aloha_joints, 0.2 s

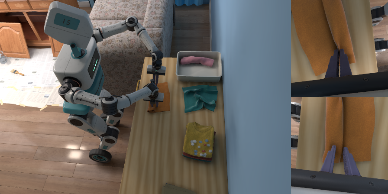R joints 100 23 -117 78 -64 61 -44, 520 -80 34, -5 22 -97, 100 1 -5, 22. L joints 98 25 -116 80 -63 64 -45, 501 93 29, -11 -23 -97, -99 0 12, 4. Torso joints 305. Base. Camera 768 -1082 1493, -18 58 -79, 98 14 -11
[1.708, 0.445, -2.019, 1.394, -1.108, 1.121, -0.779, 0.03, 1.737, 0.395, -2.049, 1.368, -1.115, 1.070, -0.771, 0.17, 0.305, 0.000, 0.000, 0.000]

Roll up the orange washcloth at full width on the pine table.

[1.708, 0.446, -2.020, 1.397, -1.110, 1.119, -0.777, 0.04, 1.788, 0.430, -2.066, 1.471, -1.177, 1.008, -0.702, 0.17, 0.305, 0.000, 0.000, 0.000]
